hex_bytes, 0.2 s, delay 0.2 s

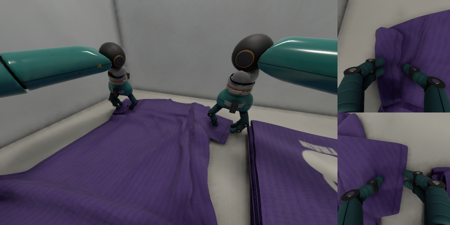R 199 239 324, 10 97 23, 91 1 -42, 40, tips 0 -29 146, 12 28 147, -12 28 146. L -203 236 470, -15 91 39, 97 21 -11, 36, tips 0 27 145, 12 -26 147, -12 -26 147. Base. Head 10 30. Camera 259, 0 50 87, 100 0 0

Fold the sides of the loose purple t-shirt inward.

800800800800800800D8E80089D7CD8007767DB80078A7E4800800800800800800B75800800800800800800800800800800800800800800
